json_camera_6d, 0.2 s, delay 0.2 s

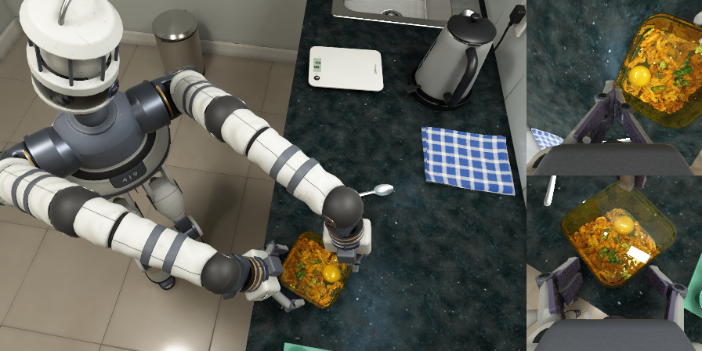R 54 218 831, 55 24 80, 35 80 -48, 103. L 187 177 815, 26 54 80, -95 0 31, 0. Camera 1766, 0 -51 -86
{"right": {"position": [0.054, 0.218, 0.831], "rotation": [0.762, -0.541, -0.355, 0.347, 0.805, -0.481], "gripper": 0.103}, "left": {"position": [0.187, 0.177, 0.815], "rotation": [-0.166, 0.842, -0.514, -0.952, 0.000, 0.308], "gripper": 0.000}}

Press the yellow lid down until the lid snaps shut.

{"right": {"position": [0.057, 0.220, 0.832], "rotation": [0.764, -0.540, -0.354, 0.347, 0.806, -0.479], "gripper": 0.103}, "left": {"position": [0.189, 0.188, 0.834], "rotation": [-0.166, 0.847, -0.505, -0.957, -0.015, 0.289], "gripper": 0.000}}
